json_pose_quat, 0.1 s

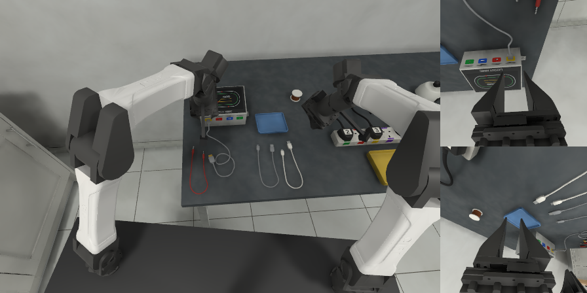R 514 -285 119, 42 21 -88, -71 68 -18, 24. L 503 94 136, 52 8 -85, -17 99 -1, 36. Camera 24 6 693, 55 4 -84, 8 -100 0
{"right": {"position": [0.514, -0.285, 0.119], "rotation": [0.245, -0.399, 0.884, 0.011], "gripper": 0.024}, "left": {"position": [0.503, 0.094, 0.136], "rotation": [0.271, -0.082, 0.959, 0.019], "gripper": 0.036}}

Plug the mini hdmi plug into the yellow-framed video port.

{"done": true}
